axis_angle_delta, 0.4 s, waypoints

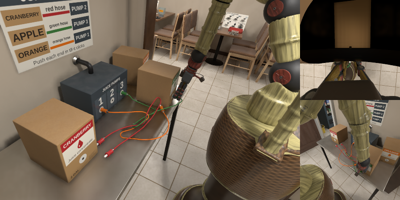R 491 -78 69, 16 18 -97, 36 -93 -11, 19. Base. Camera 36 769 686, 51 -64 -58, -74 -67 9

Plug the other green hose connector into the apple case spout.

position: 1.1 0.2 0.0; rotation: -0.27 -0.28 -0.92 0.3; gripper: 0.0
base: 0.0 0.0 0.0
